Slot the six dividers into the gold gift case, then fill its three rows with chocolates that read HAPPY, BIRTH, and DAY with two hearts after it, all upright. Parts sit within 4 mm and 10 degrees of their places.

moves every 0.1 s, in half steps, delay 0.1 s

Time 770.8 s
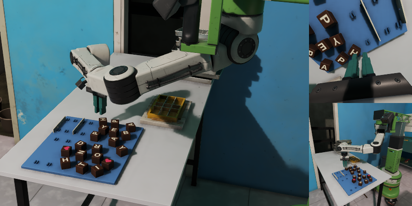C528 R451695599501600500414501551014e480630523

R413514458500454502500
R442516472500470502500
R469512486500484502500
R490506495
R498502500
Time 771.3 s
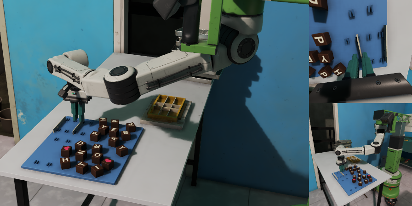C528 R434699591500600500403500523014e480630523

R500500500500500500500
hold
hold
R502514502
R502528502
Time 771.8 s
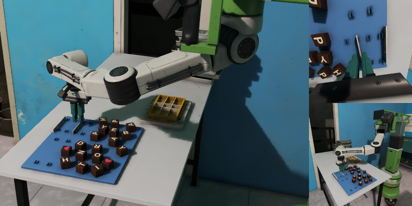C528 R434699591500600500403500523014e480630523

R502532500
R500524500
R500514500
hold
hold
